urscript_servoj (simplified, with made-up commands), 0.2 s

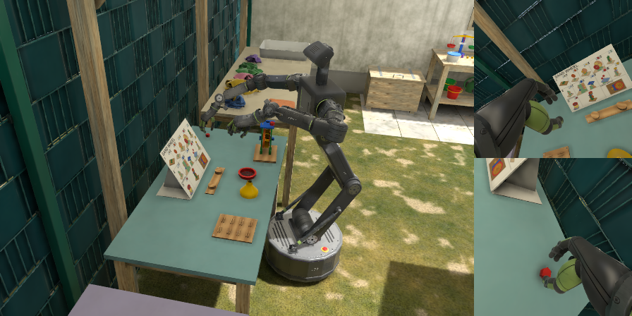R joints 71 53 -97 50 126 -36 -47, 590 -442 57, 0 2 -100, 92 39 1, 41, tips 15 19 124, 23 75 125, 6 75 125, -10 40 66, -22 39 60. L joints 123 71 -110 108 90 -45 27, 532 273 395, 23 -21 -95, -92 27 -28, 35, tips 16 -22 124, 23 -72 126, 7 -72 125, -10 -40 66, -21 -39 60. Torso joints 465. Base. Camera 854 1927 1282, -17 -84 -52, -98 18 2
right: servoj([1.2305, 0.9298, -1.6856, 0.8662, 2.2007, -0.6202, -0.8230])
right: rq_move(146)
right: set_thumb([0.015, 0.019, 0.124])
right: set_index([0.023, 0.075, 0.125])
right: set_middle([0.006, 0.075, 0.125])
right: set_ring([-0.010, 0.040, 0.066])
right: set_little([-0.022, 0.039, 0.060])
left: servoj([2.1542, 1.2307, -1.9211, 1.8805, 1.5627, -0.7893, 0.4681])
left: rq_move(161)
left: set_thumb([0.016, -0.022, 0.124])
left: set_index([0.023, -0.072, 0.126])
left: set_middle([0.007, -0.072, 0.125])
left: set_ring([-0.010, -0.040, 0.066])
left: set_little([-0.021, -0.039, 0.060])
set_torso([0.465])
set_base([0.000, 0.000, 0.0000])

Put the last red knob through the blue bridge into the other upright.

right: servoj([1.2300, 0.9162, -1.6938, 0.8183, 2.2129, -0.6233, -0.8421])
right: set_thumb([0.015, 0.018, 0.124])
right: set_middle([0.007, 0.074, 0.125])
right: set_little([-0.021, 0.039, 0.060])
left: set_thumb([0.016, -0.021, 0.124])
left: set_middle([0.006, -0.072, 0.125])
